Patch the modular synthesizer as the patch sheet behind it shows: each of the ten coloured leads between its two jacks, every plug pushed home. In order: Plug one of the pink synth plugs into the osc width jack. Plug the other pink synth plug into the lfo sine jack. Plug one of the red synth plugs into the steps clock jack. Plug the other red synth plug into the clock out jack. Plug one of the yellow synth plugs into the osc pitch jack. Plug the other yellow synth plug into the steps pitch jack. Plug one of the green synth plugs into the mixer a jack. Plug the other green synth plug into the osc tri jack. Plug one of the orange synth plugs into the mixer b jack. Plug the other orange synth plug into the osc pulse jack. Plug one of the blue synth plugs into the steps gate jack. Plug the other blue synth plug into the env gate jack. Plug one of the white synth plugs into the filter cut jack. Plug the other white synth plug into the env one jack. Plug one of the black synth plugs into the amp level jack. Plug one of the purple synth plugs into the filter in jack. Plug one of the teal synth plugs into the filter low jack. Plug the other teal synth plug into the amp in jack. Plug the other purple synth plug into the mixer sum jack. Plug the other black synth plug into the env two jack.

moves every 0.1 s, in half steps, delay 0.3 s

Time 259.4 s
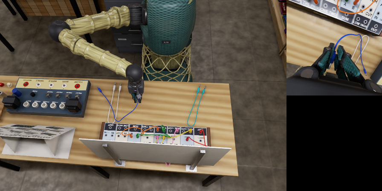C562 R476790396498599488400499504012e375723465

R626496443438496498500e598480435
R624498443438498498500e607492430
R622498445438498496500
R614498446438498498500
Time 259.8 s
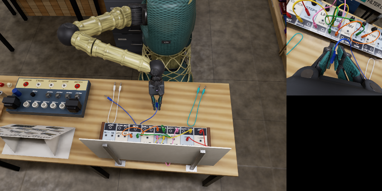C562 R503790383499586449400499500012e393716453

R590496447438498498500
R563498451440498498500
R533502456442498498500
R511508461446500500500
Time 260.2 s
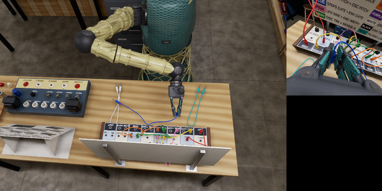C562 R529789371500556417400499500012e418715438

R502524470458500499500
R499542480470498498500
R495550490482500499500
R498548496
